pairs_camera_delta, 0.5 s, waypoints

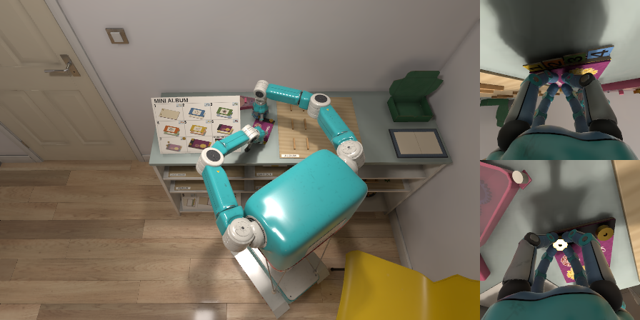R 110 -239 1655, 2 51 86, 17 85 -50, 14, tips 0 -13 123, 14 0 123, 0 14 122, -14 0 123. L 113 -133 1588, 34 -7 94, -91 24 35, 12, tips 0 12 123, 13 0 123, 0 -13 123, -12 0 123. Base. Camera 1327, -1 -51 -86

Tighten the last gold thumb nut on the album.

R: position x=+0 y=+1 z=+0 rotation rx=+1.1 ry=+35.2 rz=+59.6 grip=-14 thumb thumb_x=+0 thumb_y=+22 thumb_z=-14 index index_x=-29 index_y=+0 index_z=-22 middle middle_x=+0 middle_y=-28 middle_z=-20 ring ring_x=+29 ring_y=+0 ring_z=-21 | L: position x=+0 y=+2 z=+4 rotation rx=-0.3 ry=-0.2 rz=+0.2 grip=+3 thumb thumb_x=+0 thumb_y=+2 thumb_z=+1 index index_x=+8 index_y=+0 index_z=+2 middle middle_x=+0 middle_y=-1 middle_z=+1 ring ring_x=+0 ring_y=+0 ring_z=+0 | base forward=+0 left=+0 turn_left=+0.0
